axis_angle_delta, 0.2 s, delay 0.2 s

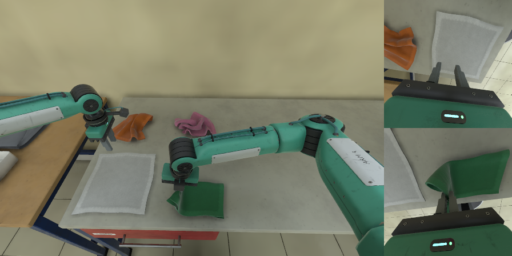R 405 46 900, 1 10 -99, -7 -99 -10, 7. L 551 313 970, 0 0 -100, -100 0 0, 35. Base. Head 0 46. Camera 136 2 1484, 69 0 -72, 0 -100 0

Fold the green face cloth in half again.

right position: -0.2 -2.6 1.2; rotation: 1.00 -0.06 0.00 7.0; gripper: 0.5
left position: 0.0 0.0 0.0
base: 0.0 0.0 0.0
